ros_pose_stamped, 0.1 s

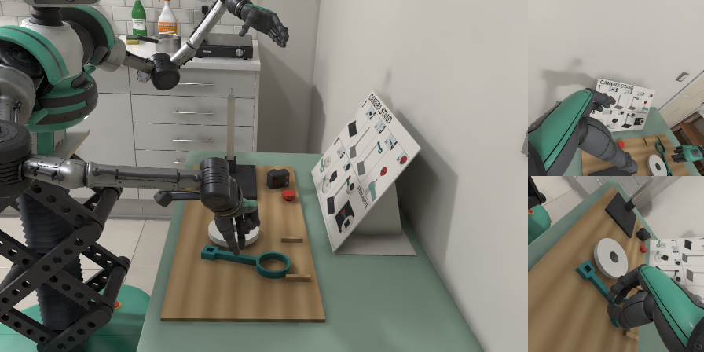R 503 -371 71, 21 -4 -98, 11 99 -2, 4, tips 15 38 123, 24 57 125, 6 58 125, -10 40 65, -21 39 58. L 561 193 392, -2 -89 -46, -100 0 4, 96, tips 15 12 123, 21 -106 124, 4 -106 125, -13 -107 122, -28 -104 102. Base. Camera 508 -1166 622, 5 90 -44, 100 -3 5
right_pose: {position: {x: 0.5032, y: -0.3714, z: 0.0708}, orientation: {x: 0.056, y: 0.993, z: -0.015, w: 0.105}}
right_gripper: {position: 0.0045}
right_thumb: {thumb_x: 0.0151, thumb_y: 0.0378, thumb_z: 0.1232}
right_index: {index_x: 0.0241, index_y: 0.0569, index_z: 0.1253}
right_middle: {middle_x: 0.0063, middle_y: 0.0577, middle_z: 0.1245}
right_ring: {ring_x: -0.0095, ring_y: 0.0401, ring_z: 0.0646}
right_little: {little_x: -0.0208, little_y: 0.0391, little_z: 0.0579}
left_pose: {position: {x: 0.5613, y: 0.1933, z: 0.3920}, orientation: {x: 0.611, y: -0.596, z: 0.355, w: 0.382}}
left_gripper: {position: 0.0960}
left_thumb: {thumb_x: 0.0151, thumb_y: 0.0120, thumb_z: 0.1231}
left_index: {index_x: 0.0211, index_y: -0.1056, index_z: 0.1242}
left_middle: {middle_x: 0.0040, middle_y: -0.1062, middle_z: 0.1253}
left_ring: {ring_x: -0.0126, ring_y: -0.1069, ring_z: 0.1215}
left_little: {little_x: -0.0281, little_y: -0.1044, little_z: 0.1022}
base: {forward: 0.0000, left: 0.0000, turn_left: 0.000}

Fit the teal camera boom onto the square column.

right_pose: {position: {x: 0.5183, y: -0.3448, z: 0.0734}, orientation: {x: 0.121, y: 0.987, z: -0.020, w: 0.107}}
right_gripper: {position: 0.0270}
right_thumb: {thumb_x: 0.0143, thumb_y: 0.0248, thumb_z: 0.1238}
right_index: {index_x: 0.0241, index_y: 0.0679, index_z: 0.1253}
right_middle: {middle_x: 0.0063, middle_y: 0.0687, middle_z: 0.1255}
right_ring: {ring_x: -0.0095, ring_y: 0.0401, ring_z: 0.0666}
right_little: {little_x: -0.0209, little_y: 0.0391, little_z: 0.0599}
left_pose: {position: {x: 0.5618, y: 0.1932, z: 0.3916}, orientation: {x: 0.611, y: -0.596, z: 0.354, w: 0.382}}
base: {forward: 0.0000, left: -0.0001, turn_left: 0.000}
